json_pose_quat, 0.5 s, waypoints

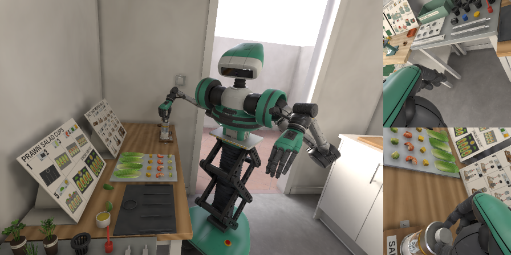R 133 -490 952, 0 0 -100, 97 23 0, 13, tips 15 27 124, 15 66 125, 6 44 72, -10 41 63, -21 40 58. L 371 386 1064, 0 0 -100, -100 0 0, 96, tips 15 12 123, 21 -106 124, 4 -106 125, -13 -107 122, -28 -104 102. Base. Camera 1052 570 1397, -71 -62 -33, -68 73 10
{"right": {"position": [0.133, -0.490, 0.952], "rotation": [0.001, 0.621, 0.784, 0.001], "gripper": 0.013, "thumb": [0.015, 0.027, 0.124], "index": [0.015, 0.066, 0.125], "middle": [0.006, 0.044, 0.072], "ring": [-0.010, 0.041, 0.063], "little": [-0.021, 0.040, 0.058]}, "left": {"position": [0.371, 0.386, 1.064], "rotation": [0.000, 0.707, -0.707, 0.000], "gripper": 0.096, "thumb": [0.015, 0.012, 0.123], "index": [0.021, -0.106, 0.124], "middle": [0.004, -0.106, 0.125], "ring": [-0.013, -0.107, 0.122], "little": [-0.028, -0.104, 0.102]}, "base": [0.000, 0.000, 0.000]}

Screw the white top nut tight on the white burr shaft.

{"right": {"gripper": 0.005, "thumb": [-0.002, 0.033, 0.125], "index": [0.031, 0.060, 0.126]}}
